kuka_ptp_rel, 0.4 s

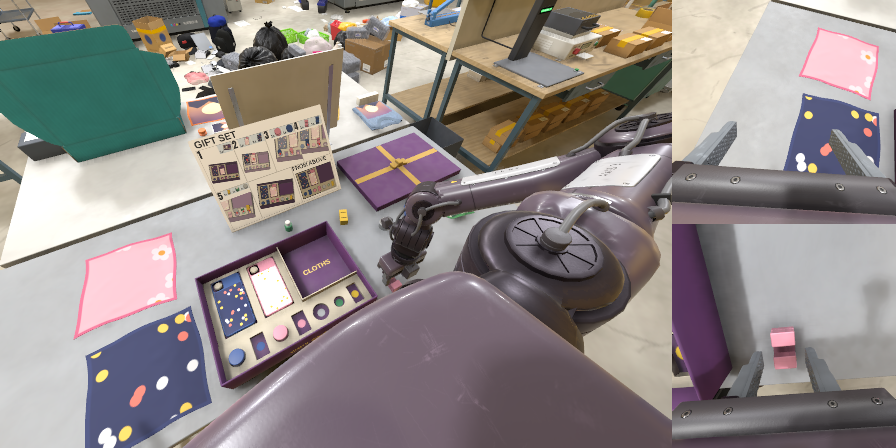R joints 81 99 -123 127 -54 -22 -57, 231 -373 48, 0 1 -100, -21 -98 -1, 49. L joints 1 -1 27 134 66 -107 -87, 411 402 237, 64 0 -77, 0 -100 0, 110. Torso joints 815. Base. Head -41 53. Camera 108 -50 698, 45 -39 -80, -66 -75 0

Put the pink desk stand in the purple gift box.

R: PTP_REL {A1 -2.51, A2 -3.54, A3 -2.46, A4 -2.94, A5 5.75, A6 -1.00, A7 -1.18}
R: GRIP(45.7)
